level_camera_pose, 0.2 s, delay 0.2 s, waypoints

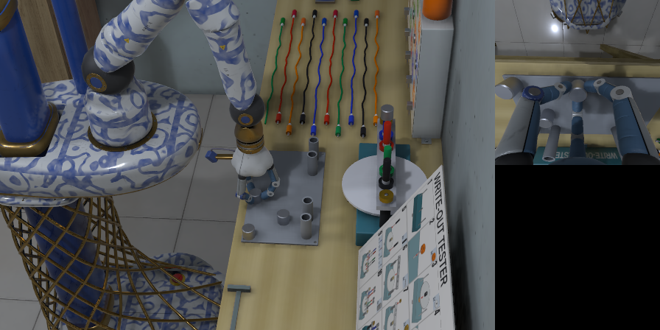R -77 1281 1272, 0 100 0, 59 0 81, 22, tips 0 -18 146, 17 10 146, -17 9 146. Base. Camera 1302, -5 68 73, 100 7 0
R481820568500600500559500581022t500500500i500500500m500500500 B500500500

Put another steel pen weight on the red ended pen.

R486815568500600500559500580008t500510495i487493493m513493493
